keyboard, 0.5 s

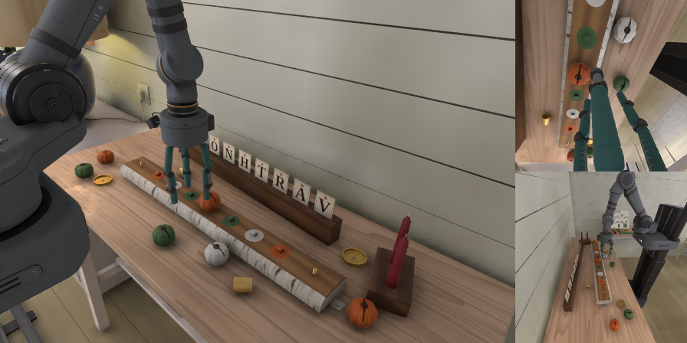R -149 453 702, 0 100 0, 27 0 -96, 70. Base. Camera 570, 1 49 87, 100 -3 0

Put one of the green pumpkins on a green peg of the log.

> a54 f32 s44 e7
